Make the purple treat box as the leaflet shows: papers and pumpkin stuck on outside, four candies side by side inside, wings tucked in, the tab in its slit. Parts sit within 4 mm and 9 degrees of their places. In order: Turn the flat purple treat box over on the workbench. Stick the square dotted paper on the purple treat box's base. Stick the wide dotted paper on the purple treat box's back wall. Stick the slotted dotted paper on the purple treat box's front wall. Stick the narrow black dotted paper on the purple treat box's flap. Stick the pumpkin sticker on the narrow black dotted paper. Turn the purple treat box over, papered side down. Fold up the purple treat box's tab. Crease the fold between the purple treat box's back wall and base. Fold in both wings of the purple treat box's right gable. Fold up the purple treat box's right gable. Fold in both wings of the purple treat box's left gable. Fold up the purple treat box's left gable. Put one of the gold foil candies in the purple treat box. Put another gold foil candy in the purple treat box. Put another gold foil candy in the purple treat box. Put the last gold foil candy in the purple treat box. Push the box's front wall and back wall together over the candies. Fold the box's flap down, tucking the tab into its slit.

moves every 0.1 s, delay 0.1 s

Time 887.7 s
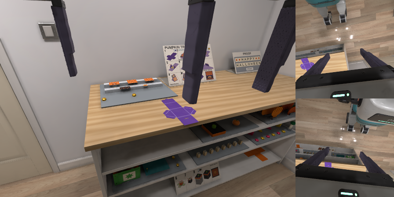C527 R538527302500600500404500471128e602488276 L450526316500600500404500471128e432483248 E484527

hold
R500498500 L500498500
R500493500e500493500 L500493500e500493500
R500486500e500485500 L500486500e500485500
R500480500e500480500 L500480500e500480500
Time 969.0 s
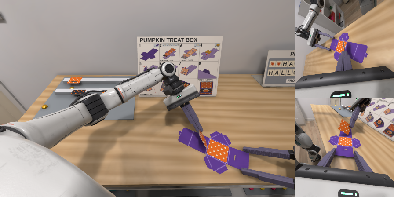C543 R590626303427553544551500586075e606599207 L558618328552566446421562500000e461583323 E531543

L504497501513505492500e488501501
L504497501513505491500
L504497501513506492500
L504497501513506492500
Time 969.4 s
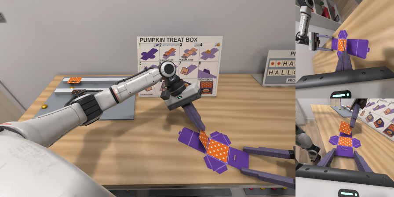C543 R590626303427553544551500586075e606599207 L560617328556570455430569520000e457583323 E531543

L504497501514505492500
L503497501513504492500
L502498501508503495500
hold
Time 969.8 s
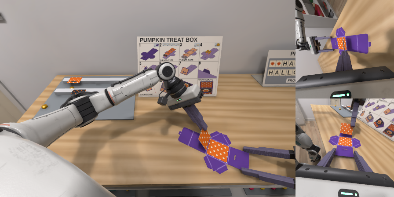C543 R590626303427553544551500586075e606599207 L561616329561571464439571536000e454584323 E531543

hold
hold
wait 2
L498507500502499503500
L497513500504498507500
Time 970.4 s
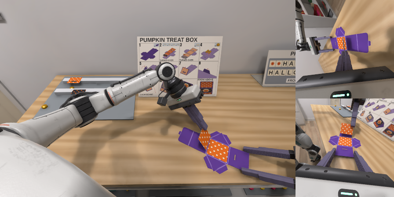C543 R590626303427553544551500586075e606599207 L561616329561571464439571536000e454584323 E531543

L497511501506498511500
L498506501508499515500
L498504501510500517500
L498504501510500517500
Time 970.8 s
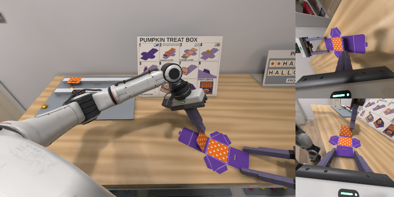C543 R590626303427553544551500586075e606599207 L560620329547584473427554542000e460579325 E531543

L498505501510500516500
L498505501510500516500
L499506500509500517500
L499506500509500517500
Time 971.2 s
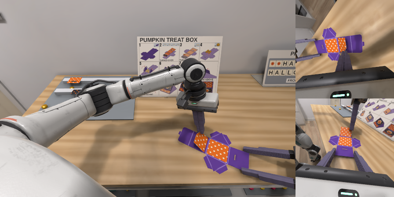C543 R590626303427553544551500586075e606599207 L559622329527595485417531547000e469574326 E531543

L500507501510500517500
L500506501509500515500
L500504500506500509500
hold
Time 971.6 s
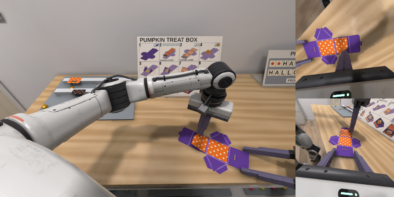C543 R590626303427553544551500586075e606599207 L559625329501600499413501549000e485568323 E531543

hold
hold
hold
hold
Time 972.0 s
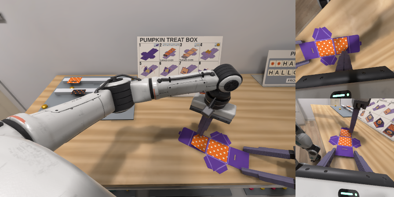C543 R590626303427553544551500586075e606599207 L559625329500600501413500549000e485568323 E531543

L500504500
L500507500
hold
L500502499
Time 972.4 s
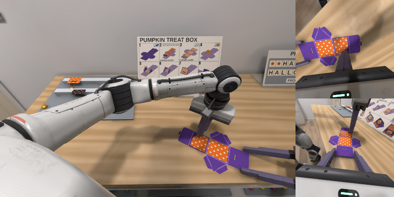C543 R590626303427553544551500586075e606599207 L559627330500600500413500549000e485569323 E531543

hold
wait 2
L500502500499500500511
hold
hold
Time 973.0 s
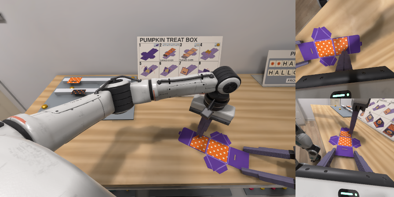C543 R590626303427553544551500586075e606599207 L559627329500600500413500549003e485569323 E531543

hold
L498500500
L495500502
R500500500 L492499504
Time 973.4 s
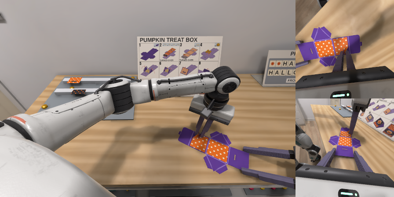C543 R590626303427553543551500586075e606599207 L559627330500600500413500549011e484569323 E531543

L491499504
L493499503e494497504
hold
L503500495
